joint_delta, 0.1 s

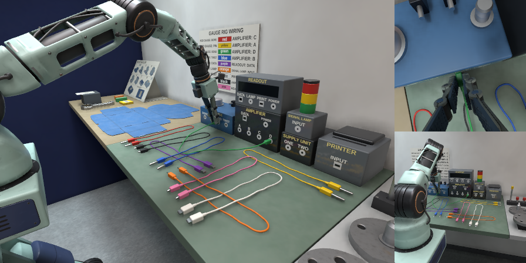R joints -4 61 31 58 -42 52 39, 744 205 58, 33 0 -94, -1 -100 0, 12. Torso joints 304. Base. Camera 131 -537 355, 54 77 -35, 81 -58 -3

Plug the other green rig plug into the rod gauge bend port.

R500500500500500500500516 B500500500
